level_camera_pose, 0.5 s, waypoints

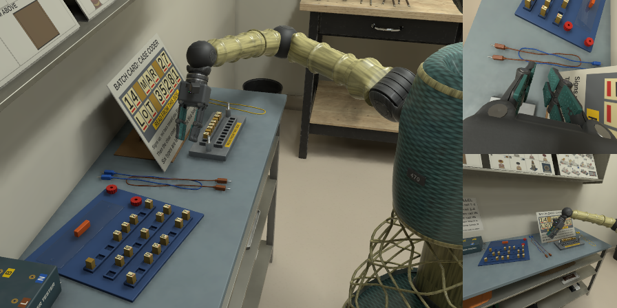R -120 829 1452, -17 81 -56, -96 0 28, 26. Base. Camera 939, 0 52 85, 100 -1 0
R470707613483581444404500528026 B500500500

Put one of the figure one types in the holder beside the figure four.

R451708569472568432407499537026
